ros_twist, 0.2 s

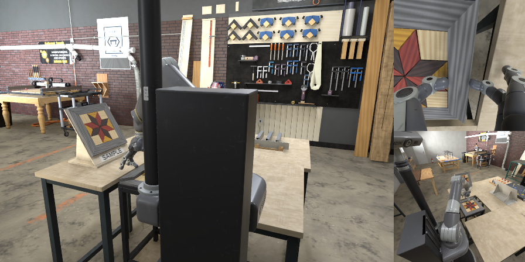R 444 560 34, 0 4 -100, -1 100 4, 41, tips 0 -34 158, 30 102 173, 0 30 160, -30 102 172. Base. Camera -599 -188 543, 90 38 -24, 39 -92 1

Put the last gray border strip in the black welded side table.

twist: {linear: {x: 0.003, y: -0.009, z: -0.006}, angular: {x: 0.00, y: 0.00, z: 0.00}}
gripper: {position: 0.026}
thumb: {thumb_x: 0.000, thumb_y: 0.000, thumb_z: 0.000}
index: {index_x: 0.000, index_y: 0.000, index_z: 0.000}
middle: {middle_x: 0.000, middle_y: 0.000, middle_z: 0.000}
ring: {ring_x: 0.000, ring_y: 0.000, ring_z: 0.000}
cmd_vel: {linear: {x: 0.000, y: 0.000}, angular: {z: 0.00}}
